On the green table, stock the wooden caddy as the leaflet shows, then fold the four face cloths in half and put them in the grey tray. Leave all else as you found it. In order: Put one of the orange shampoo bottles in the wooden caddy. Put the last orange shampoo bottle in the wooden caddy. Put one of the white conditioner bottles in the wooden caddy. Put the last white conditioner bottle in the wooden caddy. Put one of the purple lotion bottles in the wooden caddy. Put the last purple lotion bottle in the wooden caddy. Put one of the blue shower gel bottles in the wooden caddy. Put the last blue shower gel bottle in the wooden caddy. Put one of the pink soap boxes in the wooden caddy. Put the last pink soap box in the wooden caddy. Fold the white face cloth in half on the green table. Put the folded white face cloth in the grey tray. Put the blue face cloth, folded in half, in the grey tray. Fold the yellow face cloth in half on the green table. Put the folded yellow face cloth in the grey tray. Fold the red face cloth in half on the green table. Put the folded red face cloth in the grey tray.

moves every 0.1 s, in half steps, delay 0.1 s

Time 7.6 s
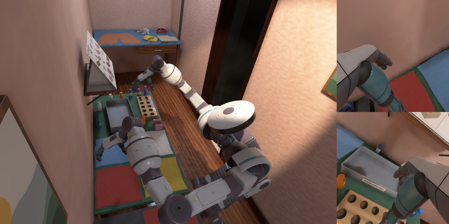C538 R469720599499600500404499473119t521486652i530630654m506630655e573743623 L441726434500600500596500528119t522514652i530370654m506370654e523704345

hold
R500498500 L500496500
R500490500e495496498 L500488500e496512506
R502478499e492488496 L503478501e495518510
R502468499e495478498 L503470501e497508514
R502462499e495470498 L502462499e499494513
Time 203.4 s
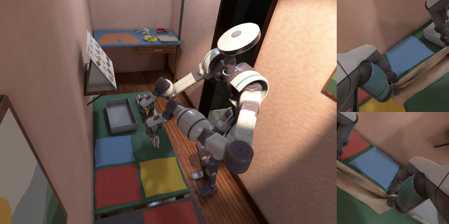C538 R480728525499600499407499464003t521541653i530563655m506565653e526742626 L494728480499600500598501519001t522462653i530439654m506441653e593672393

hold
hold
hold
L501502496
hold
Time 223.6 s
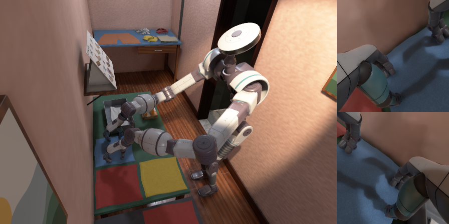C538 R423770508499600499407498464053t521522653i530595655m506596655e518736608 L435770461499600500598501520053t521479654i530406655m506405655e562689416

Rt500505500i500495500m500495500 Lt501494500i500506500m500506500
Ri500495500m500494500 Lt501499500i500506500m500505500
Ri500495500 Li500507500m500506500
Rt501500500i500494500m500494500 Li500508499m500506499
Ri500494500m500494500 Li500508499m500506499
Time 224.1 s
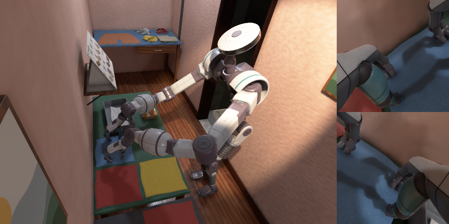C538 R423770508499600499407498464046t521522654i530589655m506590655e518736608 L435770461498600500598502520047t520479654i530412655m506412655e562689416

Ri500494500m500493500 Li500508500m500506500
Ri500493500m500498499 Li500506500m500505500
Ri500493500 Li500507499m500505500
Ri500492499 Li500504499m500506500
Rt501503500i500495499m500499500 Lm500506500
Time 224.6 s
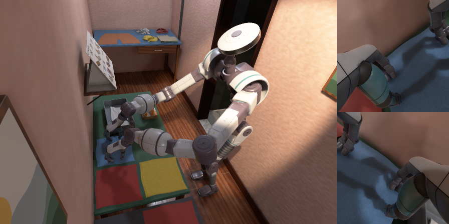C538 R423770508498600499407498464043t521521654i530583656m506587655e518736608 L435770461498600500598502520040t520480654i530419655m506419655e562689416

Rt501514498i500489497m500495499 Lm500506500
Rt502525495i500484495m500491498 Lm500507499
Rt503532492i500480493m500489497 Lt501491499i500505499m500503498
Rt503526493i500485495m500490497 Lt502479497i500512497m500506497
Ri499491497m500492498 Lt503469493i500518494m501509496
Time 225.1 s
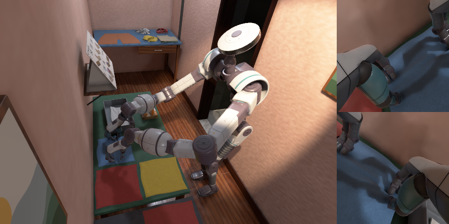C538 R423771508499600499407499464007t523544649i530565651m506578653e518736608 L435770462498600500598502520033t520477653i530422655m506424654e562689416

Rt501515496i499489497m500493499 L502508498t503469492i500518494m501510497
Rt501516495i499488496m500495499 Lt502480494i499513496m500508498
Rt502518494i500486495m500495499 Lt501485495m500507498
Rt502519493i500484494m501495499 Lt501483495i499512496m500507498
Rt502520493i500483494m501496500 Lt502482494i500513495m500507498
